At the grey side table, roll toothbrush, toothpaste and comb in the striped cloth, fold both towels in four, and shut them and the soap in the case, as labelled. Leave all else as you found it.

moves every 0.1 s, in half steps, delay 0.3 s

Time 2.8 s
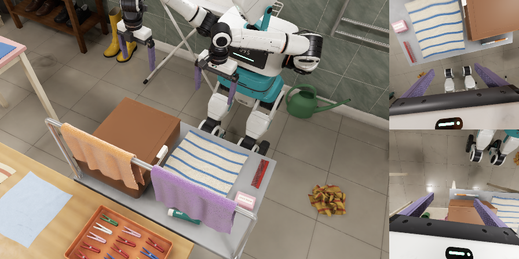C553 R450706496500600500586500448128e461658568 L526705452500600500415500552128e600650457

hold
B505500502
B517500506
B532500511
B545501515
B554501518
B556501519
B552501518
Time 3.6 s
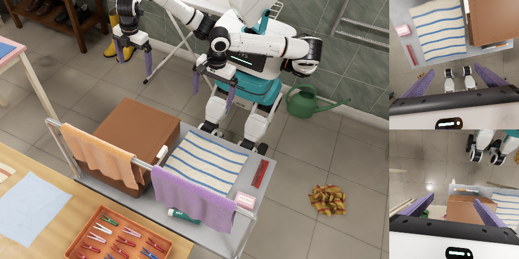C553 R445705482500600500587500451128e454658554 L522704440500600500413500549128e596650447

B543501514
B529500510
B513500505
hold
hold
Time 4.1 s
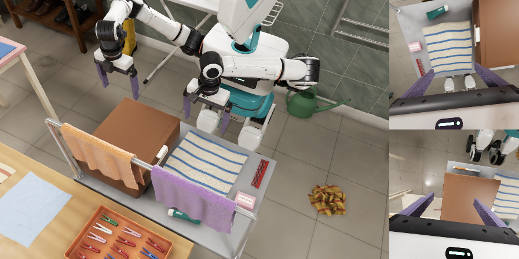C553 R437706451500600500590500456128e441658524 L516705414500600501410500544128e590650426

hold
hold
hold
hold
R510510509499514499491e491510513 L520510496500500500495
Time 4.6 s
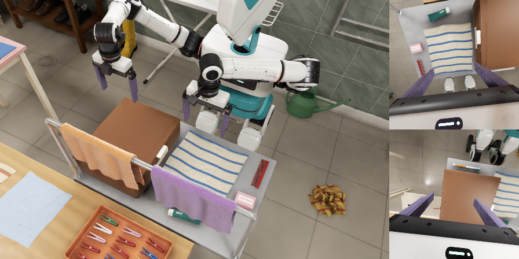C553 R437706451500600500590500456128e441658524 L516705414500600500410500544128e590650425

R521518519497530500482e483522525 L539522492500500500489
R525520523497534500500e480528528 L548524492
R524520521499534499484e481526524 L548524492500500500495
R524522521499534499500 L545524492
R524522521499534499491 L546524490500500500494
R524520521497534497500e490520526 L546524490
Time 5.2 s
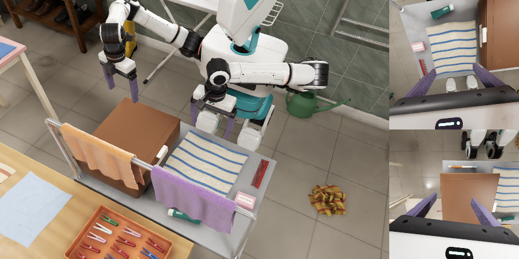C553 R441709455500600498579499439102e437663529 L524709413500600500410500544113e600650422

R524520521496534499491e487528523 L548524492501500499495
R524522521497534500500 L545524492
R524522521499536499492 L546524490500500500495
R524520521497536497500 L548524492
R524520521497534497491e490526518 L548524492500500500495e545508497
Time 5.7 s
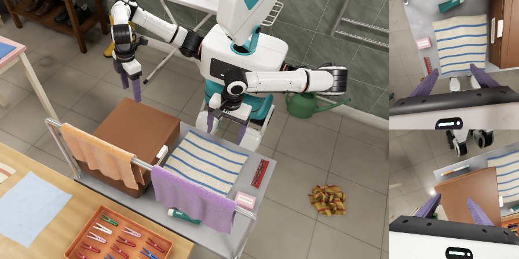C553 R447715461499600495555496417084e435668536 L537716410500600500410500544101e613652419

R523522523499534499500 L546524490e543508500
R523522523499534499491 L546524490501500499494
R524520521497534500500 L546524490
R524520521497534500491e492524512 L546524490499500499495
R523522523497534497500 L545524492
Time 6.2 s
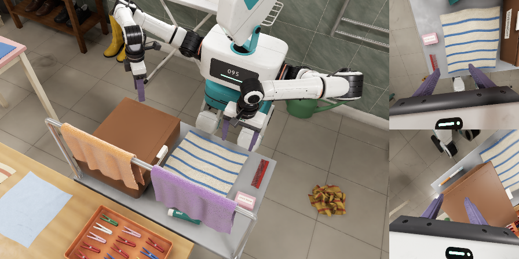C553 R454721467498600493525494403058e433674541 L550722408500600500410500544086e626656417

R523522523497534497491 L545522492500500500495
R524520521499534499500 L548522492
R522522520499534499497 L546528490500500500494e541518505
R515538513497530497500 L541540491
R509554505496526499497e490532505 L535550491499500499494
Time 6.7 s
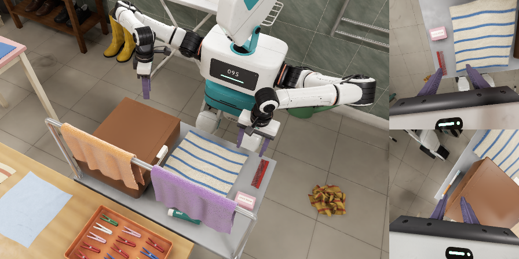C553 R460727473496599491493490401040e431679545 L562729405499600500410499544075e638662417

R506560503497522497500 L532556491
R504560501497522497496 L531556490501500499495
R504560501496522499500 L531556490
R504556501496520499500 L529554491
R504534501497514500500 L520534496
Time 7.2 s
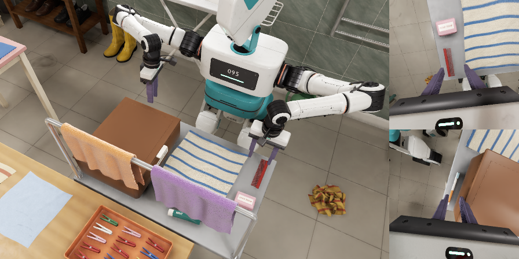C553 R463739475495599489468488406030e430686547 L573741402500600500410500544059e647669417

hold
R500500500500500500500
hold
R500504500 L500502500500500500497
R499524499 L499522499
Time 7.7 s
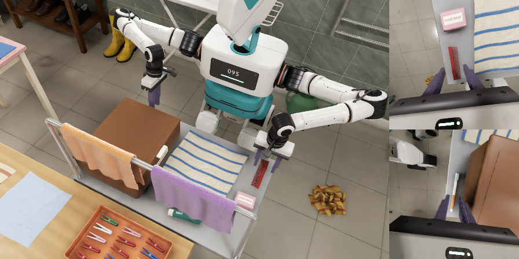C553 R464749475494599487456486411030e429689547 L578750401500600500410500544058e651673417

R498546496 L497544500
R497556495 L497554500500500500497e496528486
R497552495 L497550500e501536484
R500532497 L499530499
hold
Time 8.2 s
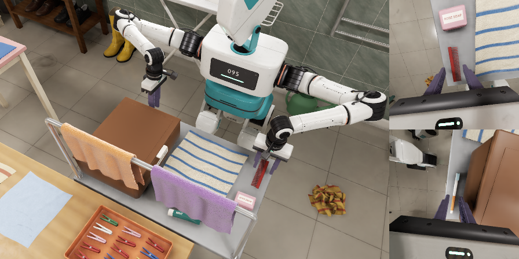C553 R464755475494599488456486411030e429691547 L577756401500600500410500544052e650677414

hold
R500500500
hold
L500502500
L500504500
